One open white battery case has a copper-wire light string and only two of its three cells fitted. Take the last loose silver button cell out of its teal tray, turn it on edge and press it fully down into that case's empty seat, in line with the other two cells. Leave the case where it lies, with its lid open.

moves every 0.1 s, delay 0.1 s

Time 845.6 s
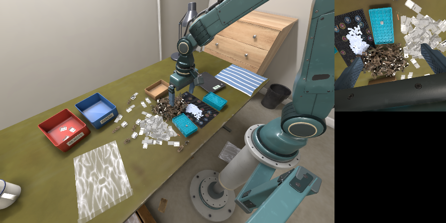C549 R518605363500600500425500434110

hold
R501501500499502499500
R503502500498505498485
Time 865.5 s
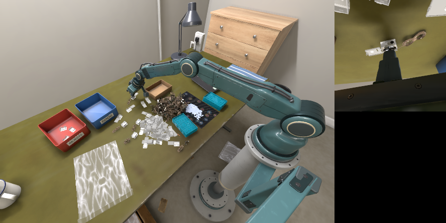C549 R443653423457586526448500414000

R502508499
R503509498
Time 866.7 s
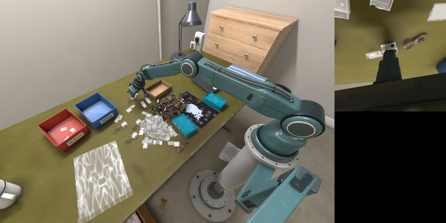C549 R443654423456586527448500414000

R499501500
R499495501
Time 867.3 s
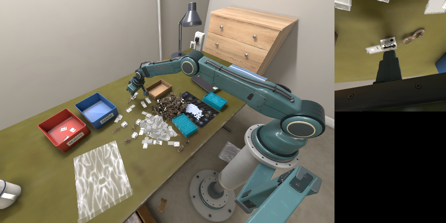C549 R444648422457587526448500414000

R512476491500500500540
R511484492500500500540
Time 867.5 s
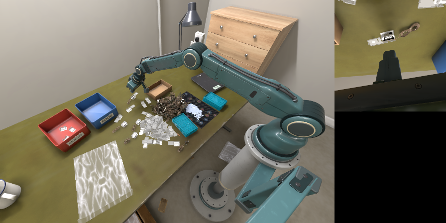C549 R446642421457586526448500414004

R508490494500500500535
R505495497
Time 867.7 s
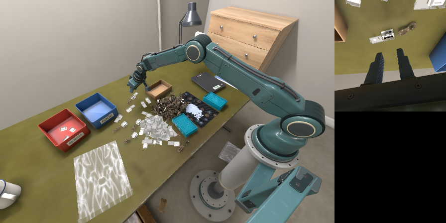C549 R448640420457586526448500414037

hold
hold
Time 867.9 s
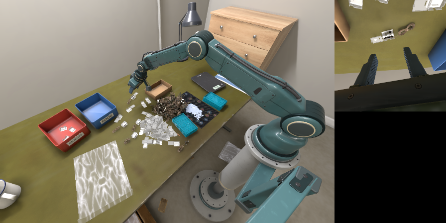C549 R449639419457586526448500414050

hold
hold
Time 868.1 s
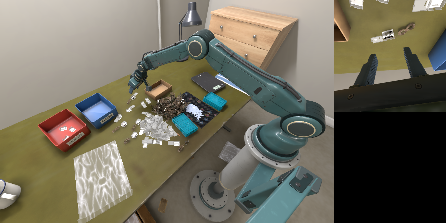C549 R449639419457586526448500414050

hold
hold
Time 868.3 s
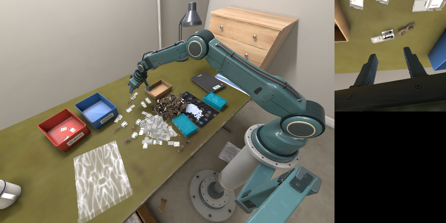C549 R449639419457586526448500414050

hold
hold
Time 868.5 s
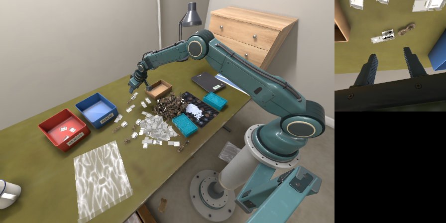C549 R449639419457586526448500414050

hold
hold
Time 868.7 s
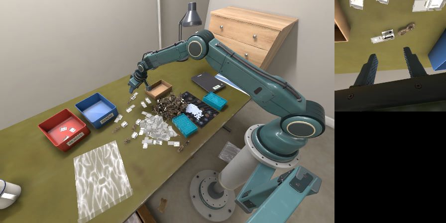C549 R449639419457586526448500414050

done
